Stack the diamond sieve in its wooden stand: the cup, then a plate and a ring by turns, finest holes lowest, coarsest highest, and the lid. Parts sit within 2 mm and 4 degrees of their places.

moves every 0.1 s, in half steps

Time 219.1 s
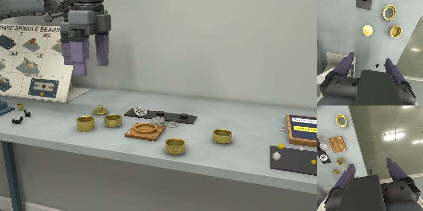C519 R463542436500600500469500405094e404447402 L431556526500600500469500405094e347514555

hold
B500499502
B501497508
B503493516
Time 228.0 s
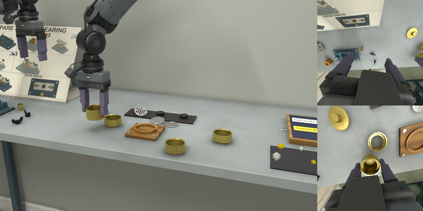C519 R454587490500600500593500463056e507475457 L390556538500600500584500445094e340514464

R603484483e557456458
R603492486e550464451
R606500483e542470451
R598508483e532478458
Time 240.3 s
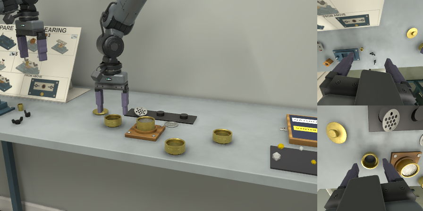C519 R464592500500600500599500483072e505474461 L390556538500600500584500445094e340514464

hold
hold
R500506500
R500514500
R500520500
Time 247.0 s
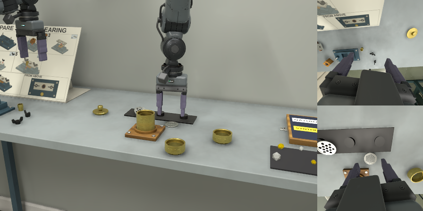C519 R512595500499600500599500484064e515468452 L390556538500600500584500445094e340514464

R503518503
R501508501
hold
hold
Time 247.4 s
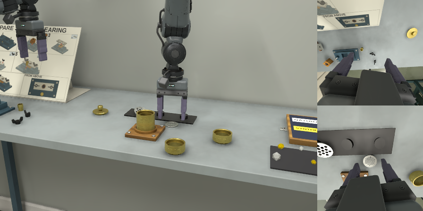C519 R513597501500600500599500484064e514470453 L390556537500600500584500445094e340514464

hold
R500504500
R499510499
R499516499
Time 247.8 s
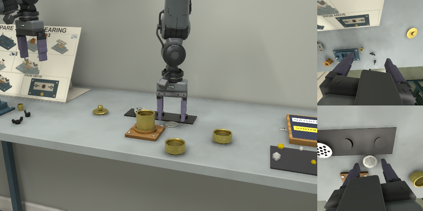C519 R512599500500600500599500484064e513470453 L390556537500600500584500445094e340514464

R500518500
R500518500
R500516500
R500512500
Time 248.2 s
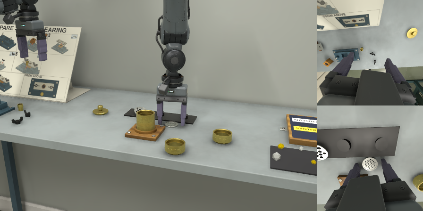C519 R512602500500600500599500484064e510473454 L390556537500600500584500445094e340514464

R500506500
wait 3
R500500500500500500478
hold
hold
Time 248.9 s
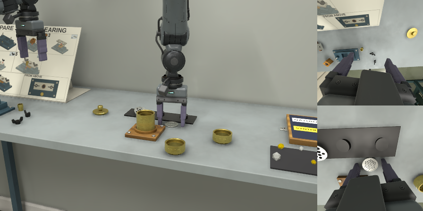C519 R512603500500600500599500484064e510474454 L390556537500600500584500445094e340514464

hold
hold
hold
hold
R500494500
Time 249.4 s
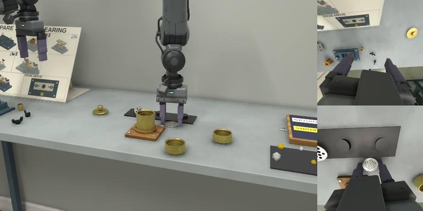C519 R512603500500600500599500484045e510474454 L390556537500600500584500445094e340514464

R500484500
R499460499500494500500
R490434493500488500500e543446483
R478420480500486500500e550436474
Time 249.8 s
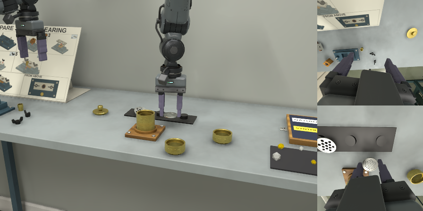C519 R511594500500600500599500488045e516467452 L390556537500600500584500445094e340514464

R459422464500484500500e547440465
R441438451500484500500
R431458444499486501500
R434484447499486501500
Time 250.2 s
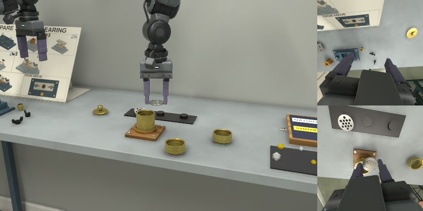C519 R498580489500600500600500501045e524457444 L390556537500600500584500445094e340514464

R445508456500486500500
R466522471500488500500
R486524489e491510511
R499516499499498501500e494504511
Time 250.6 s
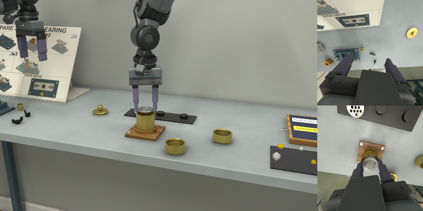C519 R492584484500600500600500508045e524460443 L390556537500600500584500445094e340514464

R501506501
hold
hold
hold
R499504499
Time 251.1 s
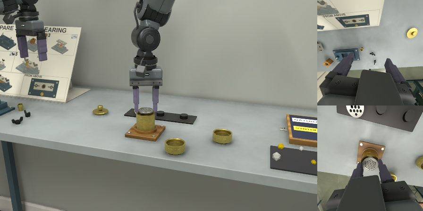C519 R492584484500600500600500508045e523460443 L390556537500600500584500445094e340514464

R499508499
R499508499
R500506500
hold
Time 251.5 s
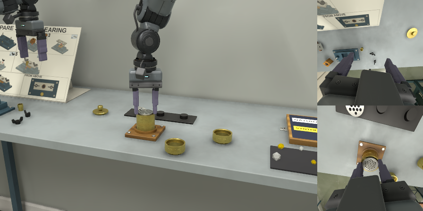C519 R492586483500600500600500508045e523461443 L390556537500600500584500445094e340514464

hold
hold
R500500500
R500500500500500500508
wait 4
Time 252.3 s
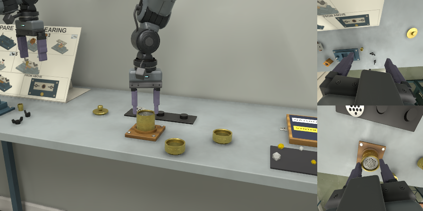C519 R492586484500600500600500508053e523461443 L390556537500600500584500445094e340514464

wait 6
R500500500500500500519
R500494500
R501488496500498500500
R516478479500488500500
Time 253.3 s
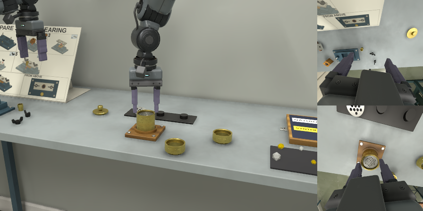C519 R492584483500600500600500510056e523460443 L390556538500600500584500445094e340514464

R532472455500478500500e526480441
R549482435500476500500
R556502420500476500500e524488413
R559514417500476500500e518492413
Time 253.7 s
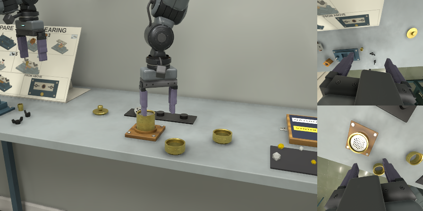C519 R503582468500600500596500528072e529456428 L390556537500600500584500445094e340513464

R556524417500476500500e509500418
R547532431500474500500e501510435
R539538448500476500500e498510460
R522536471501482499500
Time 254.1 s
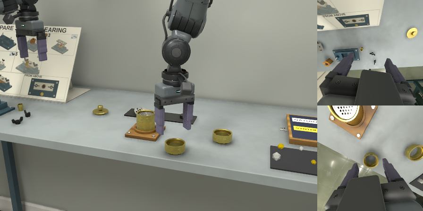C519 R513589454500600500590500545072e530458414 L390556537500600500584500445094e340514464

R509528489501488499500
R501516499500494500500
R500508500
hold
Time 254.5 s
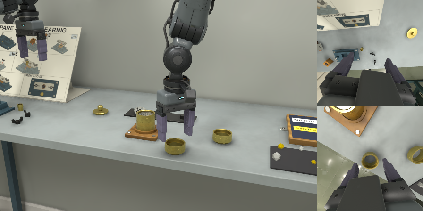C519 R513592453500600500588500548072e529460415 L390556537500600500584500445094e340514464

hold
hold
R500504500
R501512499
R499520499
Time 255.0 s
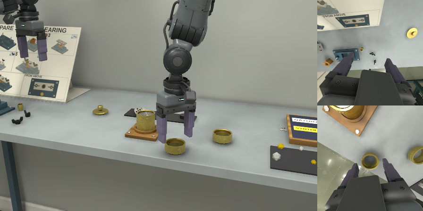C519 R513594453500600500588500548072e528460415 L390556537500600500584500445094e340514464

R500524500
R500524500
R500522500
R500514500
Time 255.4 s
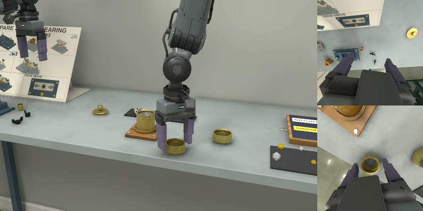C519 R513598453500600500588500548072e527464417 L390556537500600500584500445094e340514464

R501506499
R501502499
hold
hold
R499500501500500500478
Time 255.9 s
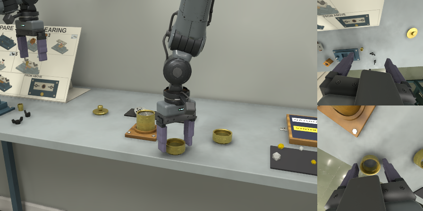C519 R513600453500600500588500548072e527465417 L390556537500600500584500445094e340514464

hold
R500500500
hold
hold
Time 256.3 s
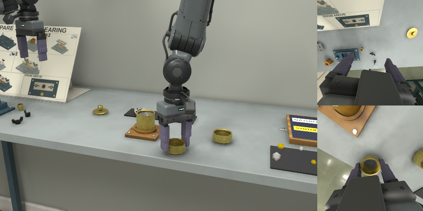C519 R513600453500600500588500548056e527465417 L390556537500600500584500445094e340514464

hold
hold
R500494500
R499482501
R493454513500494500500
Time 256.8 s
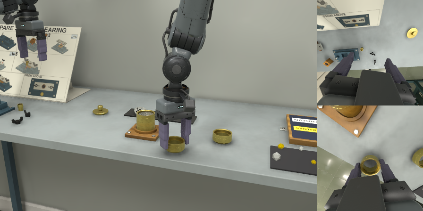C519 R513597453500600500587500549056e527464417 L390556537500600500584500445094e340514464

R484428527500490500500e517456497
R468422548500488500500
R454430567500488500500
R443448581500488500500
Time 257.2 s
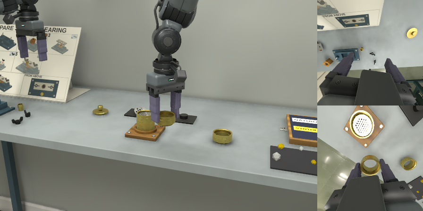C519 R505581465500600500583500556056e530456419 L390556537500600500584500445094e340514464

R441464586500486500500
R444482583500486500500e484506583
R450496574500488500500
R466510548500492500500
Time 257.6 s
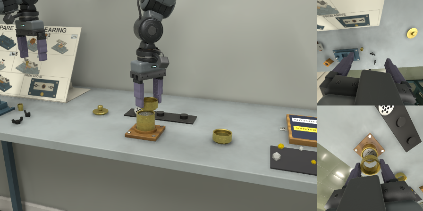C519 R493578482500600500577500564056e526458436 L390556538500600500584500445094e340514464

R481518524500494500500
R496516507
R500508503
hold
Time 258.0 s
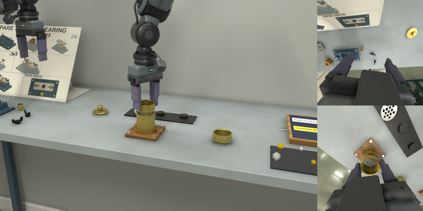C519 R492581484500600500575500566056e524461440 L390556537500600500584500445094e340514464

hold
hold
R500502500
R500506500
R500510500
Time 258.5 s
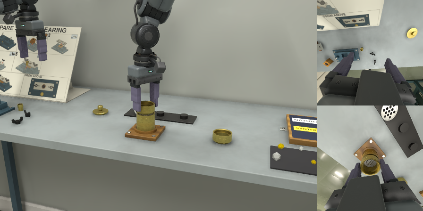C519 R492582484500600500575500566056e524461440 L390556537500600500584500445094e340514464

R500510500
R500508500
R500504500
R500502500
hold
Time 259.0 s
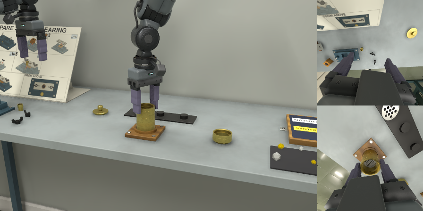C519 R492584484500600500576500566056e523462440 L390556537500600500584500445094e340514464

hold
R500498500
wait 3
R500500500500500500510
R500500500500500500508
hold
hold
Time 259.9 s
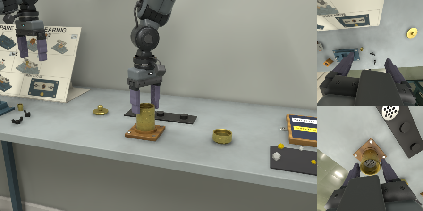C519 R492584484500600500576500566064e523462440 L390556537500600500584500445094e340514464

hold
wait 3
R500496500
R500488500
R500466503503498503500
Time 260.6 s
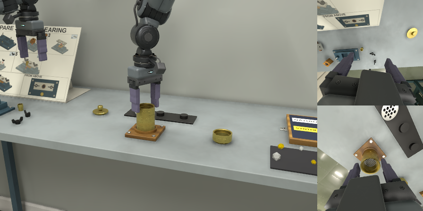C519 R492582484500600500575500566064e524462440 L390556538500600500584500445094e340514464

R498446513507496504500
R495458547514492506500
R491486582518490507500
R486512597520488509500e484510535
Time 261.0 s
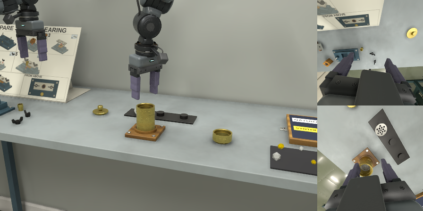C519 R490576496495599511571496570064e526458439 L390556537500600500584500445094e340514464

R488528599523488509500e478520538
R489544592523488509500
R488554582523488509500
R489556561524490510500
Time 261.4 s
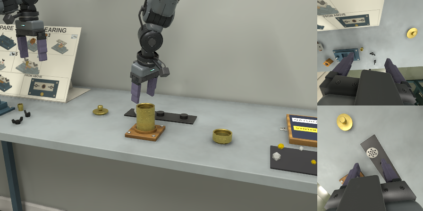C519 R488585516486595527565488575064e519465447 L390556538500600500584500445094e340514464

R493552538523490509500
R497542517517492506500
R497528508510496504500
R500516503504498501500
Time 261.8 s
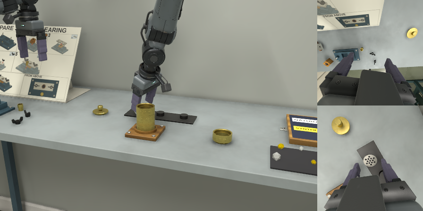C519 R487593519481592535562483577064e515472447 L390556537500600500584500445094e340514464

hold
R499502501
hold
hold
hold
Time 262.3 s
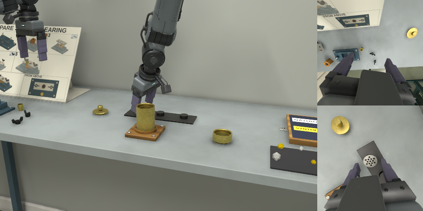C519 R487594520481591536562483577064e515473447 L390556537500600500584500445094e340514464

R500504503501504501500
R499508504500506503500
R496514504
R496518507
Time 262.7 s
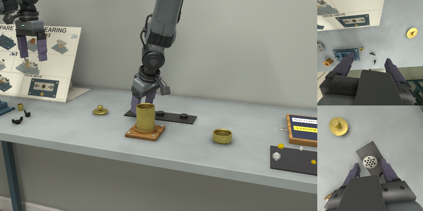C519 R487596521481591536564484575064e513475448 L390556537500600500584500445094e340514464

R496518507
R497514506
R499510504500502500500
hold
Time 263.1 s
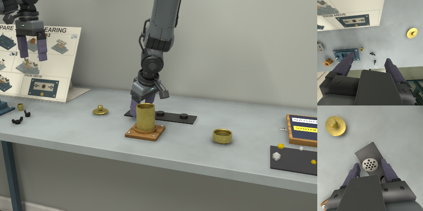C519 R486599522481591536564484575064e511477449 L390556537500600500584500445094e340514464

R500502500
hold
hold
hold
R500500500500500500478
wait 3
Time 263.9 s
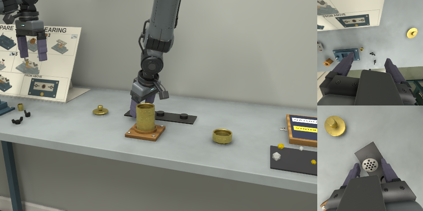C519 R486599522481591536565484575057e511478449 L390556537500600500584500445094e340514464

hold
hold
R500498500
R500494500
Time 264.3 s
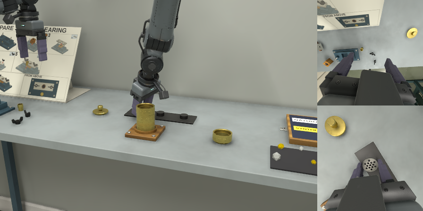C519 R486599522481591536564484575045e511477449 L390556537500600500584500445094e340514464

R501476496496500499500e514476506
R503452489489500494500
R507434473483500491500
R509426452480502491500
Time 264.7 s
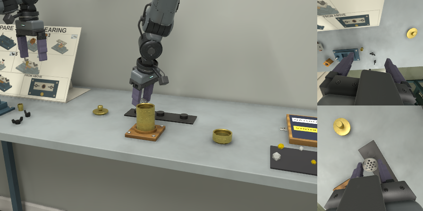C519 R487587517485595528564488576045e516469449 L390556538500600500584500445094e340513464

R511430431480502491500
R512442418482502490500
R514456408480502488500e530458468
R514468403479500490500e526464469
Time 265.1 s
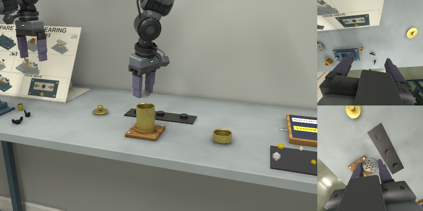C519 R489575499493599514565493576045e524459442 L390556537500600500584500445094e340513464

R514484408480500491500e517478475
R512506421480502491500
R509518446485502493500
R503522475489500494500
